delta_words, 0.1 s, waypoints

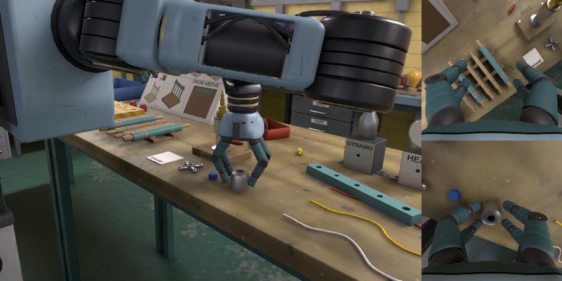R 63 284 676, 0 100 0, 96 0 -29, 36, tips 18 -26 131, 19 26 131, -19 26 131, -19 -26 131. L -171 125 1020, 41 91 3, 9 0 -100, 81, tips 18 48 131, 19 -48 131, -19 -48 131, -19 48 131. Base. Camera 1174, 0 30 95, 100 -1 0

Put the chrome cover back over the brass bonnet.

R down 7 tipaway 0 close 1t500500500i500500500m500500500r500500500 L right 0 tipaway 0 open 1t500500500i500500500m500500500r500500500 B500500500
